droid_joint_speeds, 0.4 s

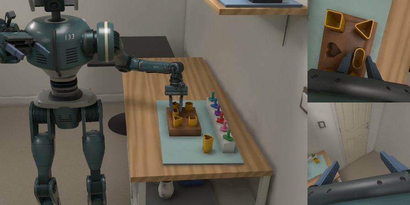R joints 67 25 -28 126 -119 83 12, 446 -26 1347, 61 72 -32, 79 -57 23, 110. L joints -52 10 75 113 -113 89 -57, 41 550 903, 30 -2 -95, -6 -100 0, 38. Torso joints 486. Base. Camera 1718 243 1797, -89 10 -45, 10 99 2

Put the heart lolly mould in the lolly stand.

[0.00, 0.00, 0.00, 0.00, 0.00, 0.00, 0.00, 0.00, -0.07, 0.51, 0.19, 0.00, 0.35, 0.33, 0.04, 0.48, -0.001, 0.000, 0.000, 0.000]
